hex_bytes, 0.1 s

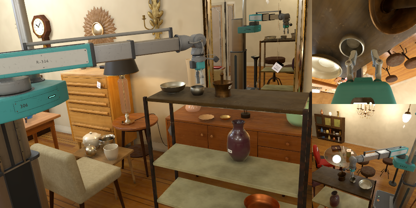R 187 315 1363, 2 100 -7, 31 -7 -95, 34. Camera 385, -3 29 96, 100 9 0

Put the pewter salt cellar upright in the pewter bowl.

8017F6878800800800839
